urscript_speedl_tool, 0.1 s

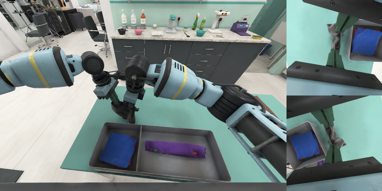R -58 382 310, -19 98 8, 25 -3 97, 3. L -132 383 331, 24 97 -4, -25 3 -97, 2. Base. Head 0 46. Camera 1348, 0 72 70, 100 0 0

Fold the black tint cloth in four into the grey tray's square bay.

speedl(in_tool([-0.006, 0.004, 0.003, 0.12, 0.01, -0.31]), a=5) # right
rq_move(247) # right
speedl(in_tool([0.003, 0.037, -0.001, 0.07, -0.04, -0.32]), a=5) # left
rq_move(247) # left
set_base([0.000, 0.000, 0.00])
set_head([0.00, 0.00])
